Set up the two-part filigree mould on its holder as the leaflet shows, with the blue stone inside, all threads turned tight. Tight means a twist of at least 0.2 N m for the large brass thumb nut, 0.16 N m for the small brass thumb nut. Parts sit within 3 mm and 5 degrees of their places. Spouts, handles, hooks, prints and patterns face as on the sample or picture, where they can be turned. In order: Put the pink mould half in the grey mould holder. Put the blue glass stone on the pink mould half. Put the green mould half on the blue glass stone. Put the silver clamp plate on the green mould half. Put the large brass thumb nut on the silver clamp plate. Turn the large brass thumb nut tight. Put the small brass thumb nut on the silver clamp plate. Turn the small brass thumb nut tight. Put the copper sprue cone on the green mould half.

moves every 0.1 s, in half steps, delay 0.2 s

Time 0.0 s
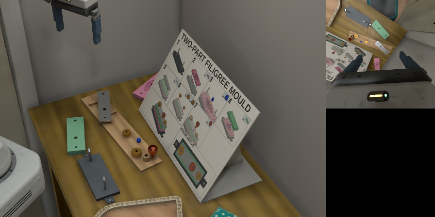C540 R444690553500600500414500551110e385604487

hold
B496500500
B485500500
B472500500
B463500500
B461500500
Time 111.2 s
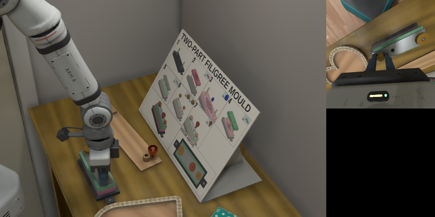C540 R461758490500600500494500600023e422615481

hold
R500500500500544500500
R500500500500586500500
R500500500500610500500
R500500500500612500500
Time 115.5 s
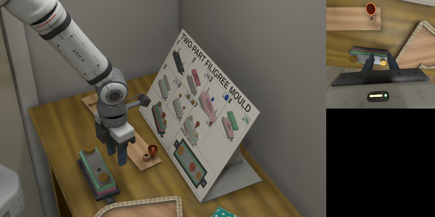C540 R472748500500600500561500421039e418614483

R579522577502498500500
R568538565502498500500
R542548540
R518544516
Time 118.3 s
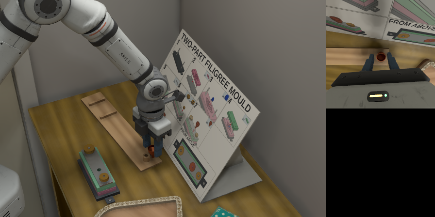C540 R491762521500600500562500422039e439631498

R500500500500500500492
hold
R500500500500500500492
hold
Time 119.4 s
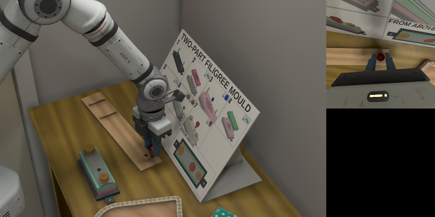C540 R491762521500600500562500422026e439630498

R442444462500464500500
R417468449500454500500
R403488442500448500500
R401496440500446500500
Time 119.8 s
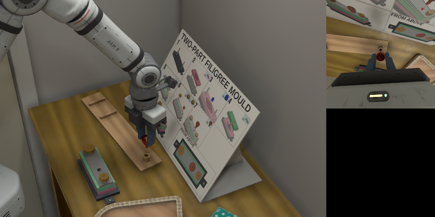C540 R486750517500600500573500431026e429622493

R405500441500450502500
R414504445498456502500
R436508459498470500500
R457512475500484500500
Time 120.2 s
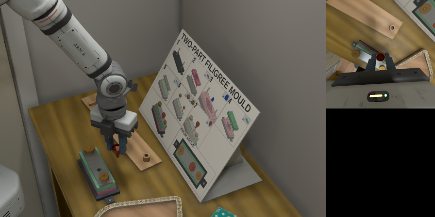C540 R466748505501600501592500461026e416614486

R481512488
R495510495
R500506500
hold
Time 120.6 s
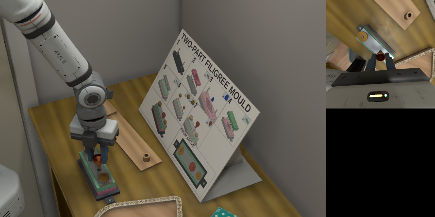C540 R457750499500600501597500475026e412611483

hold
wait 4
R500504500
R500510500
R500518498
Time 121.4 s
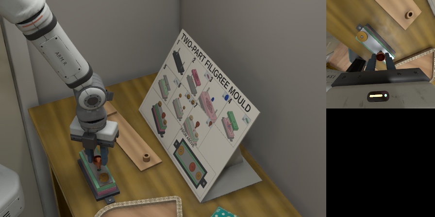C540 R457751499500600501597500475026e413612484

R500520498
R500520500
R500518500
hold
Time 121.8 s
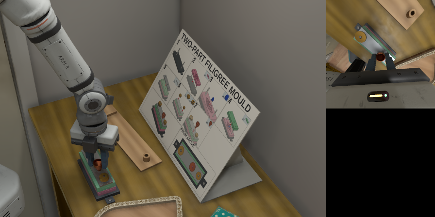C540 R457754498500600501597500475026e416613484

R500504500
hold
hold
R500502500500500500510
R500502500500500500509
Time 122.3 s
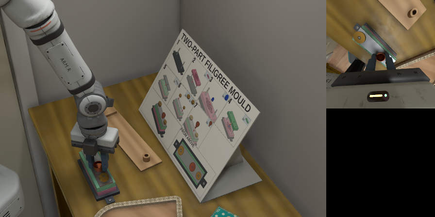C540 R457756499500600501597500475026e418614485

hold
hold
hold
hold
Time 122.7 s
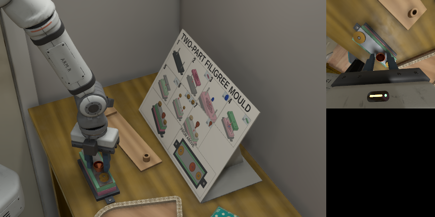C540 R457756499500600501597500475035e418614485

R500486500
R500470500500500500540
R500446500
R500430500
R500420500
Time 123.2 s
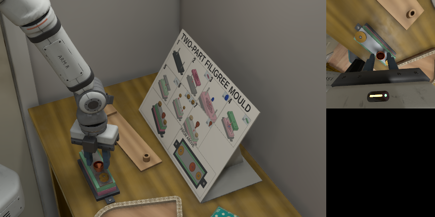C540 R457753499500600501597500475039e416613484

R500424500
R500440500
R500460500
R500480500
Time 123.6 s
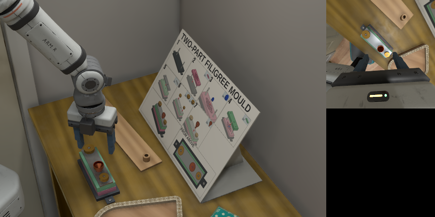C540 R457738499500600501597500475075e402608480

hold
hold
hold
hold
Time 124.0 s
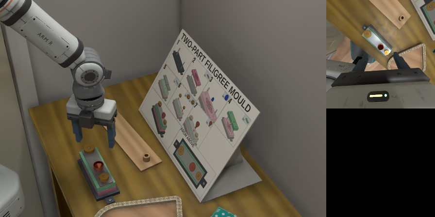C540 R457734499500600501597500475075e397607479

hold
hold
hold
hold
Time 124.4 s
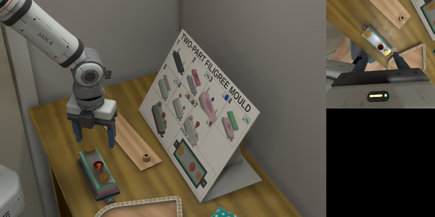C540 R457734499500600501597500475075e397607479

hold
hold
hold
hold
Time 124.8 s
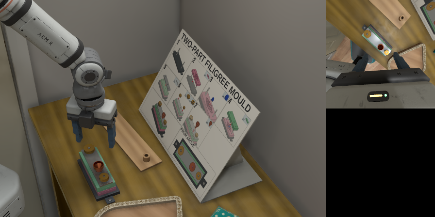C540 R457734499500600501597500475075e397607479

done
